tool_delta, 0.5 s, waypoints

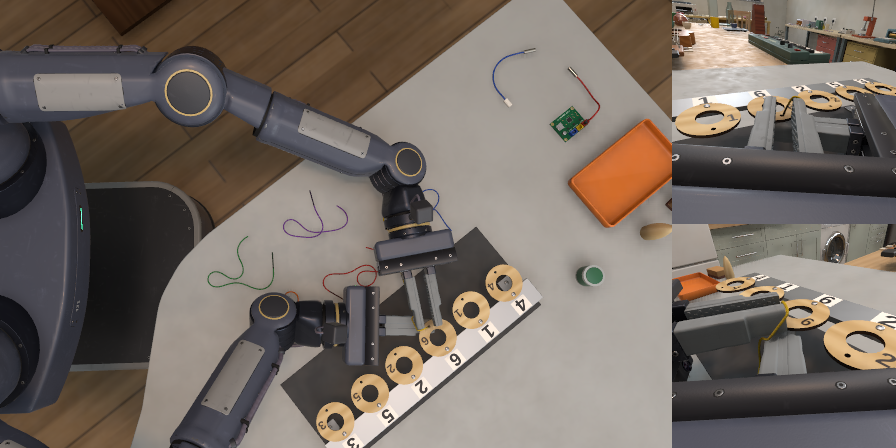R 133 840 -40, 99 10 -2, -2 0 -100, 0. L 133 815 -30, 18 0 -98, -98 0 -18, 14. Camera 900, 0 99 13, 100 0 0

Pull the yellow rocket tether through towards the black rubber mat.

R479499485500481501502 L514499473500496499509
